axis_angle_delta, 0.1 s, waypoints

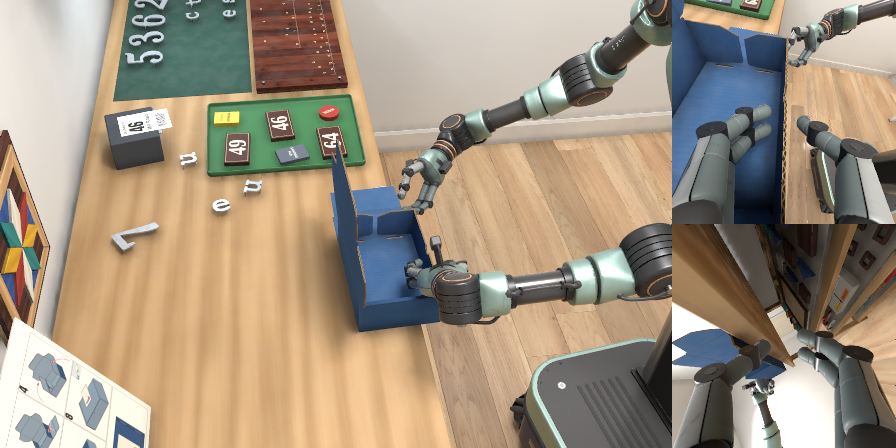R 522 -362 772, 74 63 -21, -41 18 -90, 29, tips 0 -24 145, 12 22 146, -12 23 147. L 579 -64 877, -14 -81 -57, -99 10 11, 28, tips 0 23 145, 12 -22 147, -12 -22 147. Base. Camera 1008 861 1957, -18 -70 -69, -97 25 0

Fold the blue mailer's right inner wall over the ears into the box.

right rotation: -0.97 -0.01 -0.26 0.4; gripper: 2.9; thumb: 0.0 0.0 0.0; index: 0.0 0.0 0.1; middle: 0.0 -0.1 0.0
left position: 0.0 0.0 0.1; gripper: 2.7; thumb: 0.0 -0.3 0.0; index: 0.0 0.3 0.0; middle: 0.0 0.2 0.0
base: 0.0 0.0 0.0
